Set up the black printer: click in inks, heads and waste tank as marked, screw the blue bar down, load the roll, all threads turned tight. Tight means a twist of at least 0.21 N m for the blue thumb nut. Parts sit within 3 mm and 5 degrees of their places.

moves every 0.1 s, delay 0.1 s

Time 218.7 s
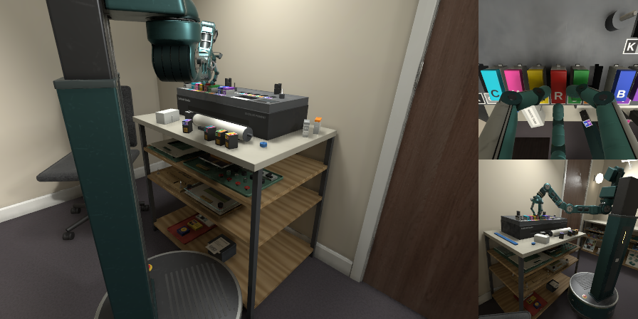C522 R461534583501600501527501404028t500478652i520512652m482511652e463515512

Rm497502501
R500496500
R500487500t500499501i500500501
R500483500t500504501i497498501m504498500
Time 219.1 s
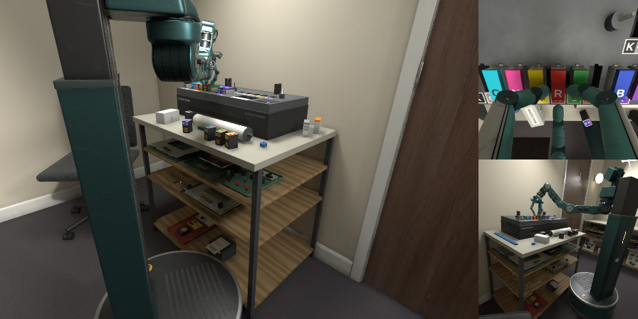C522 R461532583501600501527501404033t500475652i522513652m479512652e463513512

R501489501t500510500i492495500m509495500
R503497503t500512500i489494500m510494500
R504501504499500500500t500502499i497498499m503499499
R504500503t500507497i491495495m509495495
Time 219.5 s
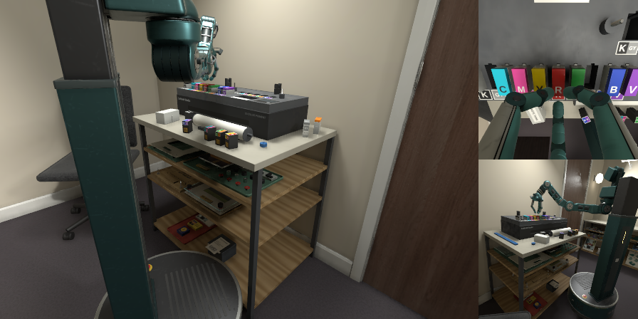C522 R461530584501600501527501404014t500485652i514508653m487507652e463509512

R503500503t500504500i497498500m503498500
R503500503500500501500t500504499i495497498m505497498
R503500503t500507497i490494495m509495495
R503502503499500500500t500500501i500500501m499500501
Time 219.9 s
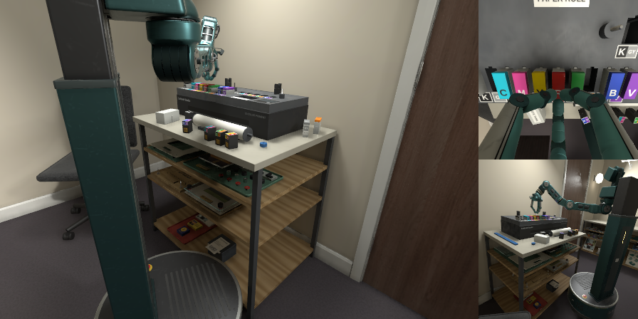C522 R463530586500600500527500404000t500491650i507504649m493504649e464506512

R502506502t500502500i498499500m502499500
R500510500t500497502i504502503m496502503
R500511499t500501500i499500500m501500500
R500510500t500506497i492496496m507496496
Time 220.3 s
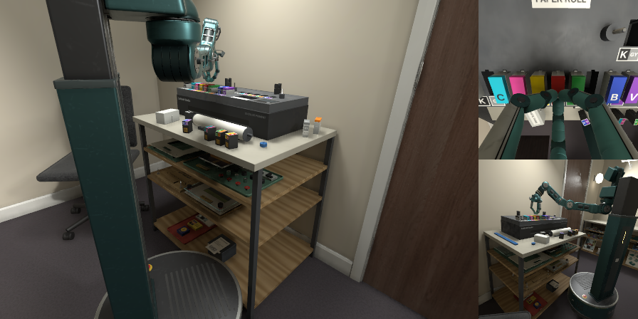C522 R463533586500600499527499404003t500490652i508505651m492505651e464508512

R500508500t500501499i498499499m501499499
R500508500t500498502i502501502m497501502
R500507499t500497502
R500510499t500499501i499500500m501500500
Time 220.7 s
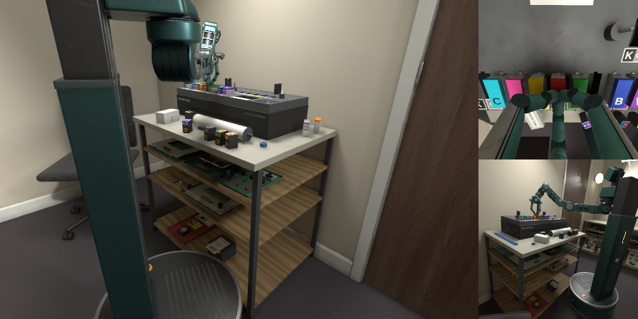C522 R463535586500600501527501404001t500491651i507504651m492505651e464510512

R500514500t500503498i494497497m506496497
R500516501
R500519501t500503499i495497498m505497498
R500521501t500504499i494496497m507496497
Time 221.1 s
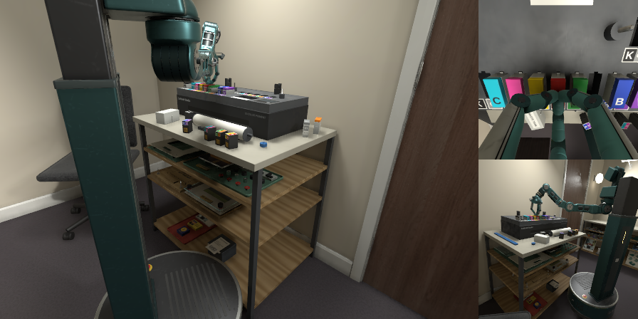C522 R463535586500600502527502404000t500492650i507504650m493504650e464512512

R500524501t500506498i492495496m508495496
R500525500
Rt500505498i493496496m507496496
hold
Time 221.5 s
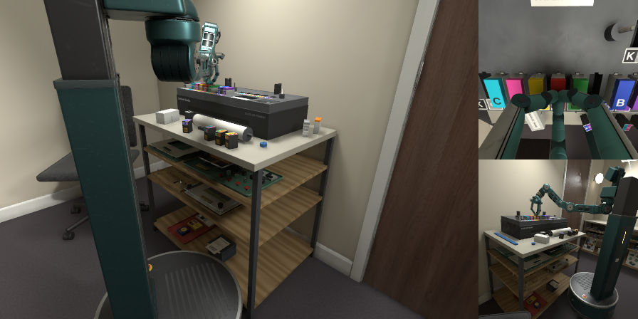C522 R463535586500600503527503404000t500492650i506504650m494504650e464513512

hold
R500509500t500502499i496498498m504498498
R503494500496498499500t500487502i510505502m490506502
R519482498497491496500t500470503i526515503m474515503
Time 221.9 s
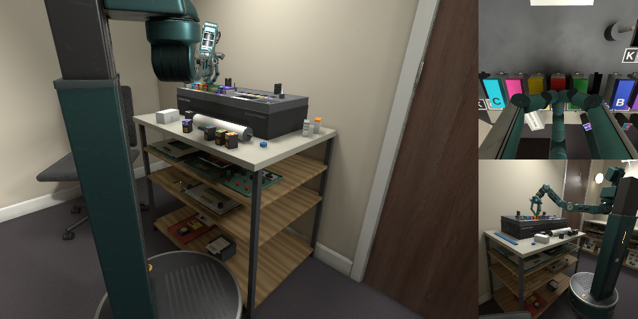C522 R464534586501600500529499404009t500485651i510506651m490506651e465510512

R538473495500483492500t500465502i532518502m468518502
R554475492501477489500
R562484492502473487500
R565490493502470486500
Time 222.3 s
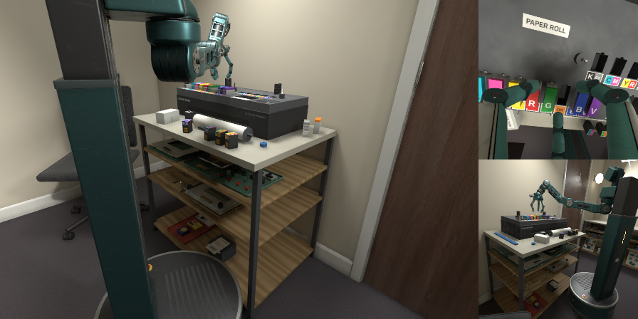C522 R483526583515599503554494416071t500455653i538522653m462522653e475501511

R565491494501470484500
R564491493501470483500
R563490492502470482500
R562491492501471482500
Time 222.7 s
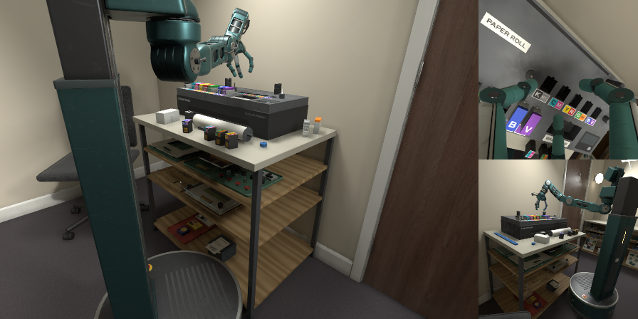C522 R514521579536592517584476451074t500455652i539523652m461523652e487498507

R561493493500472481500
R558494493499473480500
R556494493499473479500
R554495492498473478500
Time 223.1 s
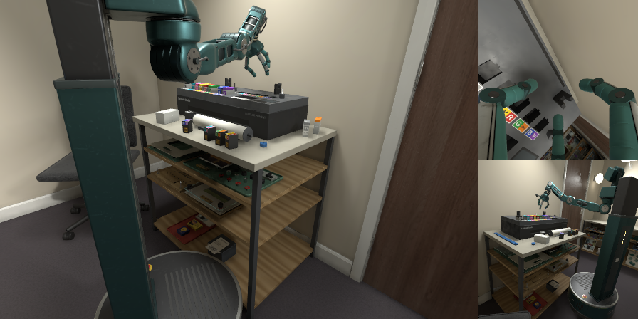C522 R536519576550581530587454481074t500455652i539523652m461523652e497495503

R551497492497474478500
R548499492495474478500
R545500491493474479500
R542503489490474480500
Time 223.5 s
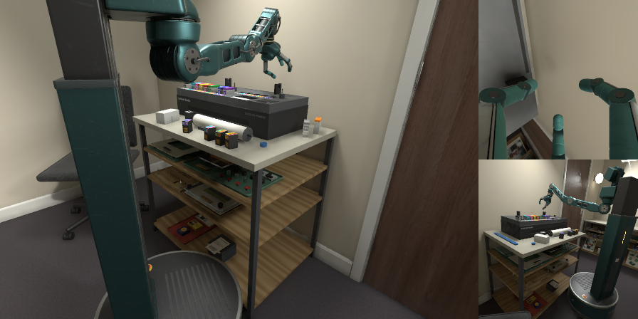C522 R558518571558566547566428520074t500455652i539523652m461523652e504497499

R539505487488473480500
R534507484487473482500
R530509482485473484500
R528510480483473485500
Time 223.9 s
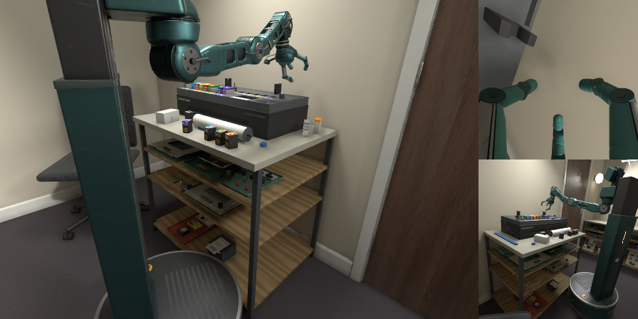C522 R571520565555563555538423551074t500455652i539523652m461523652e510499495

R525510478482473486500
R523511476481473488500
R521512475480473488500
R520513475479472489500
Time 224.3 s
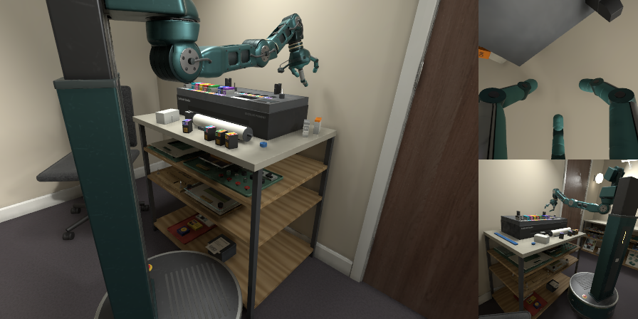C522 R581526554543571556494441580074t500455652i539523652m461523652e515502491

R518514475478473490500
R517515475478473491500
R515517476477473491500
R514519478477473492500
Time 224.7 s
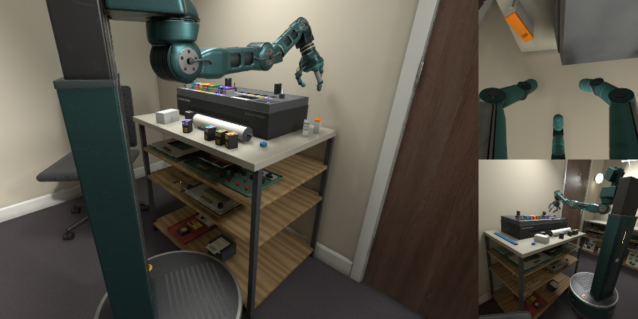C522 R587532544533582547460467586074t500455652i539523652m461523652e519504488

R513521479477474493500
R512524480477474493500
R510526483477475493500
R508525486478477494500
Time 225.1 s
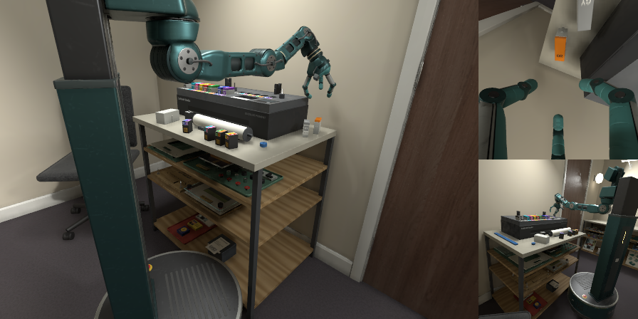C522 R592542535526592529429498570074t500455652i539523652m461523652e520510487

R506524488480479496500
R504524490483482497500
R503524492487485497500
R502523496492490498500
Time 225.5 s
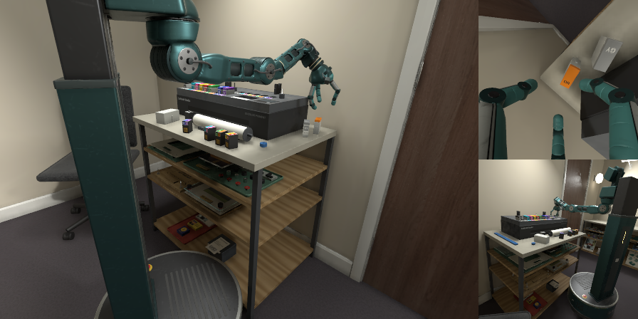C522 R593552530525596512413517547074t500455652i539523652m461523652e519518487

R501521498496496499500
R500513499
R500505500500500500500
hold
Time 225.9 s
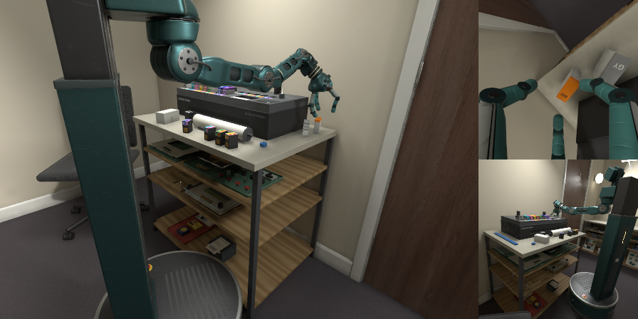C522 R594558530525596509412519543074t500455652i539523652m461523652e519522487

hold
R500505500
R500511500
R500516500
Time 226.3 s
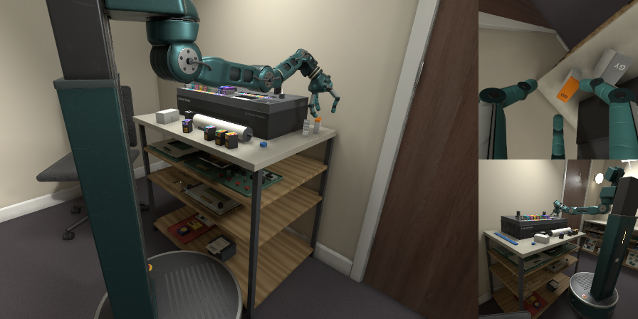C522 R594560530525596509412519543074t500455652i539523652m461523652e519522486

R500516500
R500516500
R500516500
R500513500
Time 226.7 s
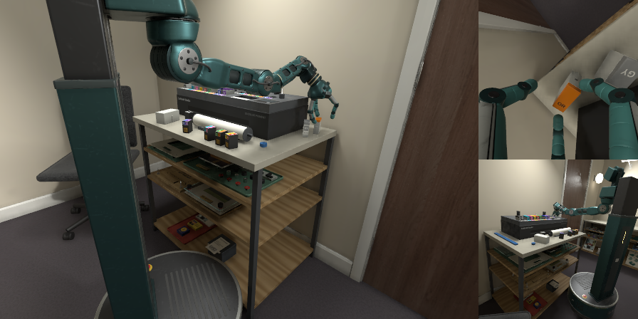C522 R594566530525596509412519543074t500455652i539523652m461523652e518526486

R500507500
hold
hold
R500500500
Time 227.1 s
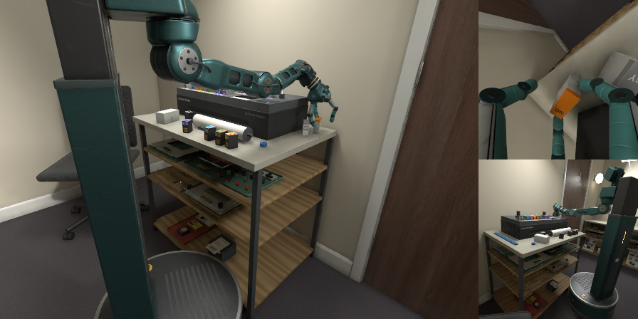C522 R594568530525596509412519543074t500455652i539523652m461523652e518527486

Rt500505500i496498500m504498500
hold
Rt500505500i496498500m504498500
Rt500505500i496498500m504497500
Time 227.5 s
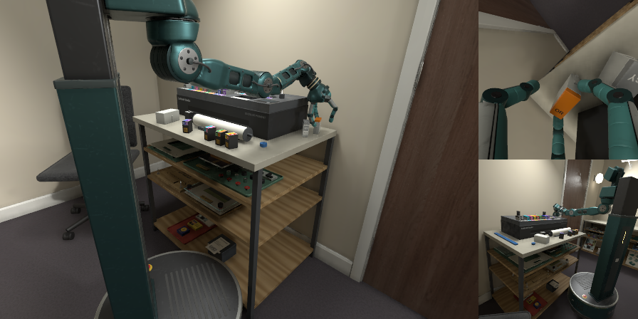C522 R594568530525596509412519543067t500459653i536521652m463521652e518527486

Rt500505500i496497500m501500500
Rt500505500i500500499
Rt500505500i501500500
Rt500505500
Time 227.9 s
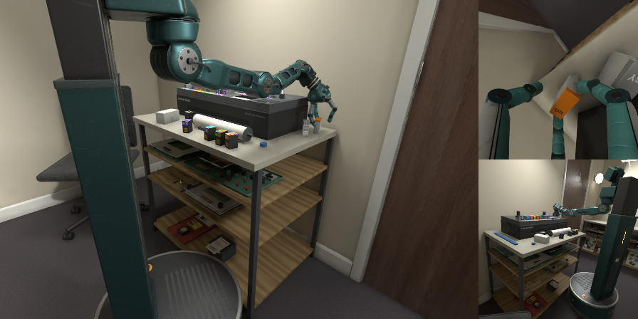C522 R594568530525596509412519543062t500466653i536521652m463521653e518527486

Rt500505500
Rt500505500
Rt500505500
Rt500505500
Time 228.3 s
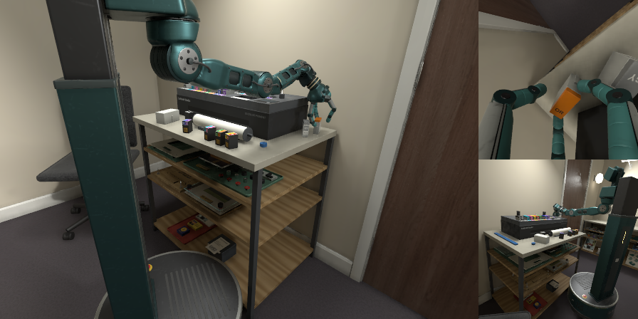C522 R594568530525596509412519543058t500472653i536521653m463521653e518527486

Rt500505500
Rt500505500
Rt500505500
Rt500505500
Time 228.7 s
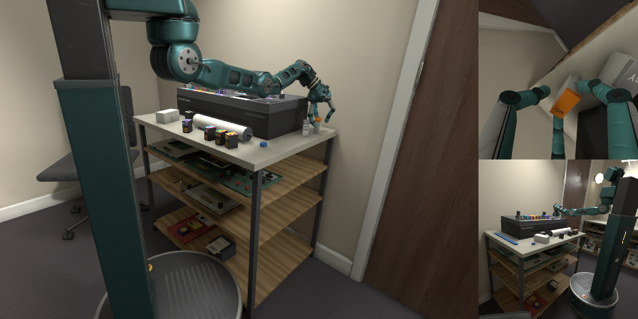C522 R594568530525596509412519543054t500478653i536521653m463521653e518526486

Rt500505500
Rt500505500
Rt500505500
Rt500505500
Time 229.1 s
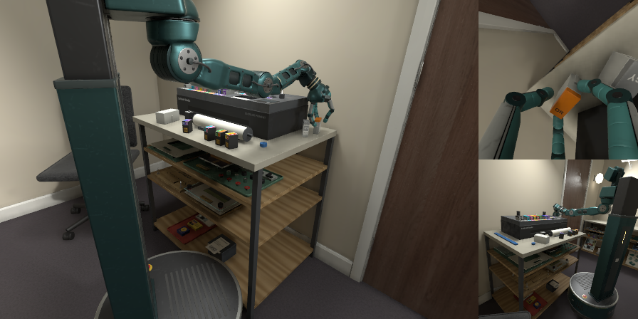C522 R594568530525596509412519543050t500485653i536521653m463521653e518526486

Rt500505500
Rt500505500
Rt500505500
Rt500505500
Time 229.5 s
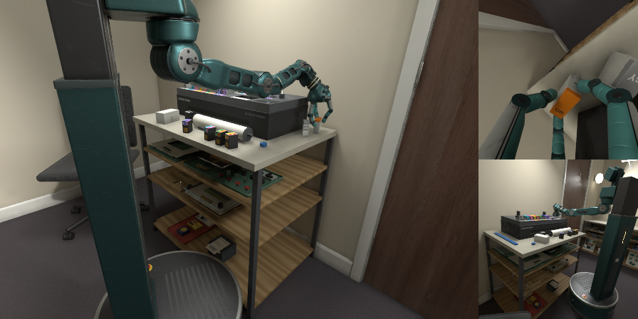C522 R594568530525596509412519543045t500491653i536521653m463521653e518526486

Rt500502500i499499500m501499500
Rt500503497i493496498m507496498
Rt500508495i487492497m513492497
Rt500508495i487492497m513492497
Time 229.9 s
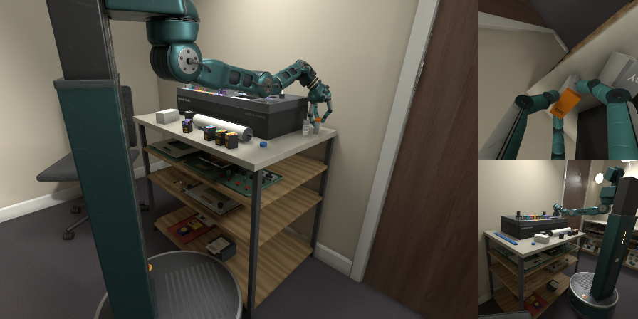C522 R594568530525596509412519543040t500494651i534520652m465520652e518527486

Rt500508495i485492496m515492496
hold
R500497500i485491495m515491495
R500491500m516491495
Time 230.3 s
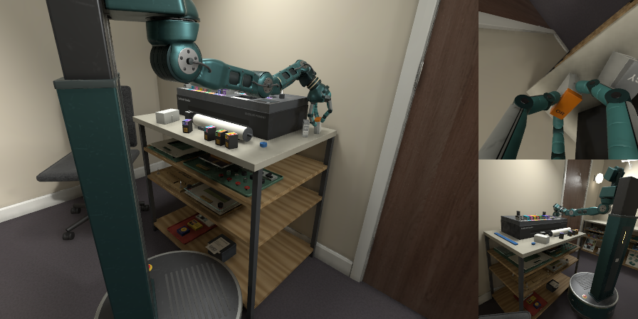C522 R594568530525596509412519543039t500495650i534520652m466520652e518526486

R500482500i484491495
R500473500m516491495
R499474500t500508496i482490495m518490495
R499485500t500508496i480488493m520489493
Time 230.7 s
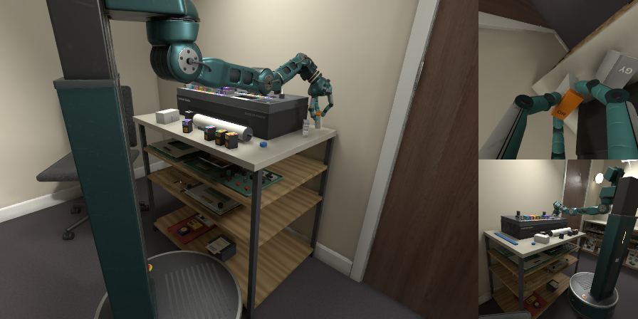C522 R594558530525596509412519543038t500497649i534520652m466520652e519522486

Ri479488493m521488493
hold
hold
R500485500i479488492
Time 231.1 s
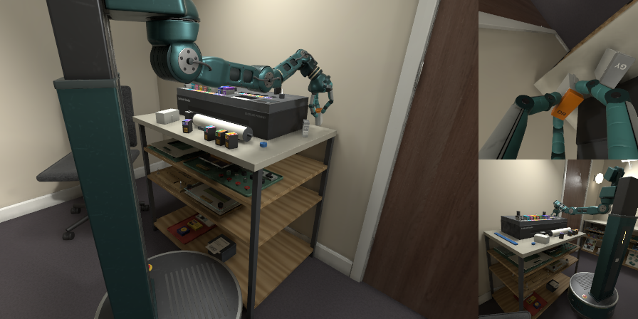C522 R594558530525596509412519543037t500497649i534520652m466519652e519522487

R500471500502501500500t500507496m521489493
R500464504507508499500
R499469507513516500500
R498475511518521500500
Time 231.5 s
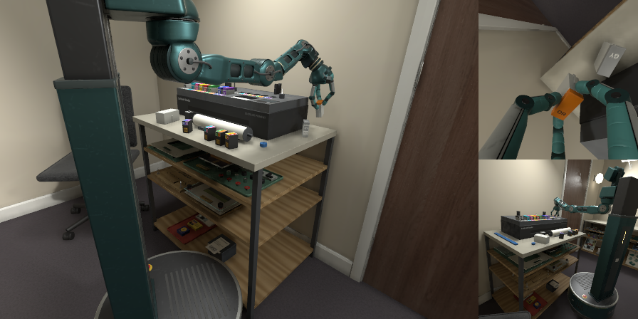C522 R594546532527595515417515554037t500497649i534519652m466519652e519514487

R498482513521525500500
R497486514522526501500
R496486515522526502500t500506497m521489493
R493486517523525503500
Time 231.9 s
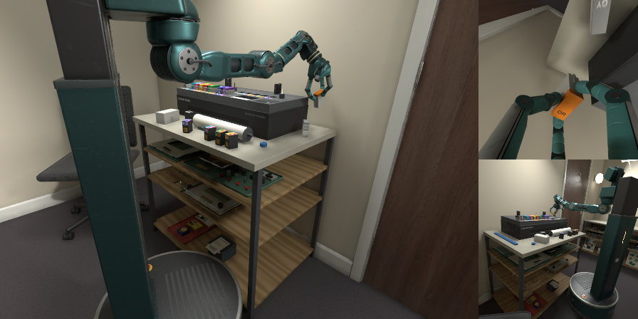C522 R593539538536588533442493581037t500497649i534519652m466519652e519509488

R490486519523525505500m521489493
R487488520523525507500i479489492m521489493
R485488521523525508500i479489492m521489493
R482490522522525509500t500506497i478489492m521489493
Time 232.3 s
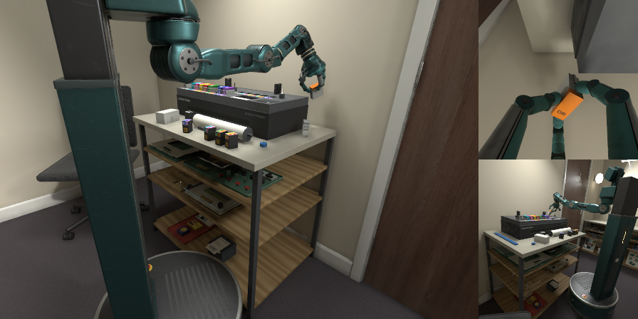C522 R588533548545576547480458588037t500497650i534519652m466519652e517505490

R480489523522524510500i478489492m521490492
R477490524521524511500i478489492m521490492
R476491524521525512500i478489492m521490492
R475491524520525513500t500505497i478489492m521490493
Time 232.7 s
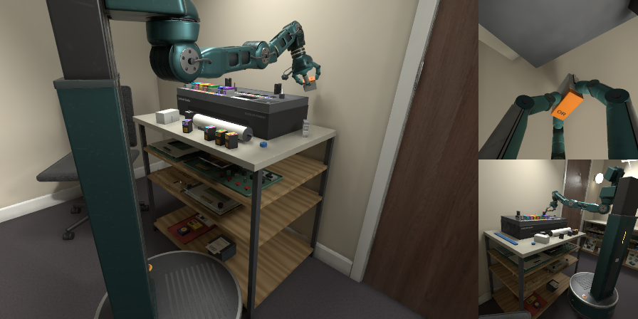C522 R580530557551569551512435575037t500497650i534519652m466519652e513502493

R474490523520525513500i478489492m521490493
R473490522519525514500i478489492m521490493
R471491520518524516500i478489492m521490493
R468490518516524518500t500505498i478489492m521490493
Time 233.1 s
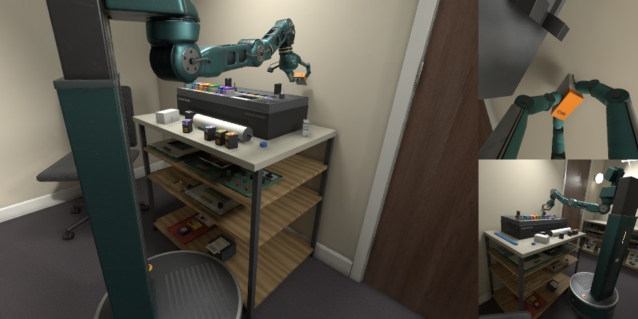C522 R567525568557565550552424539037t500497650i534519652m466519652e509500496

R464489516514524520500i478489492m522490493
R460489513511524522500i478489492m522490493
R456490511509524523500i478489492m522490493
R452491508506523524500i478489492m522490493
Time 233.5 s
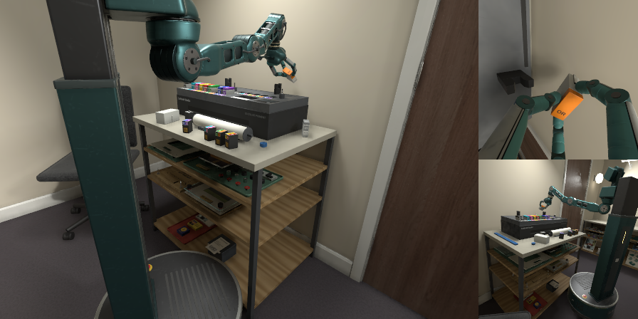C522 R552522573553573543578438509038t500496650i534519652m466519652e504496499

R449491506504522525500i478489492m522490493
R446492503501521525500i478489492m522490493
R444493501499521524500i478489491m522490492
R442494500497520523500i478489491m522490492
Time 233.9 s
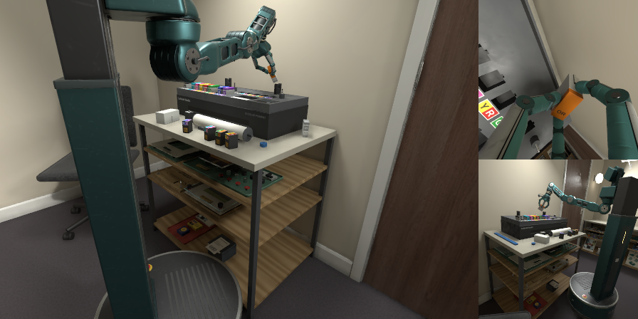C522 R530519576536587532593469480038t500496650i534519652m466519652e498494502

R440496499495520523500i478489491m522490492
R438497498494519522500i478489492m522490492
R438498497493519520500i478489492m522490492
R439499496493518518500i478489492m522490492
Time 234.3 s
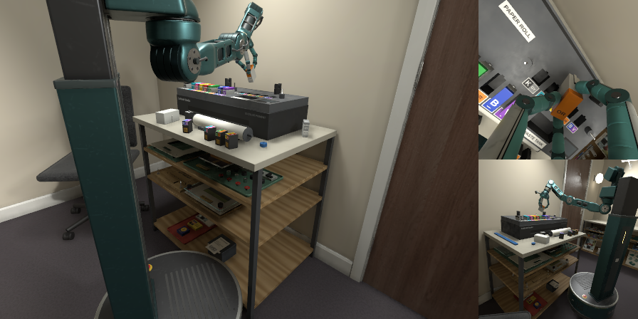C522 R504518576515597519589495455038t500496650i534519652m466519652e491497506

R440501496493517517500i478489492m522490492
R444504496493516516500i478489492m522490492
R452507497493514514500i478489492m522490492
R464514497495510510500i478489492m522490492
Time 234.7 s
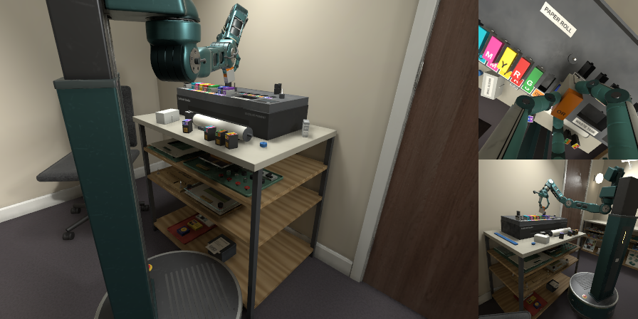C522 R480520575495600508576509436038t500496650i534519652m466519652e482505509

R476521498497507507500i478489492m522490492
R489523499i478489492m522491492
R497521499i478489492m522491492
R500512499i478489491m522491492
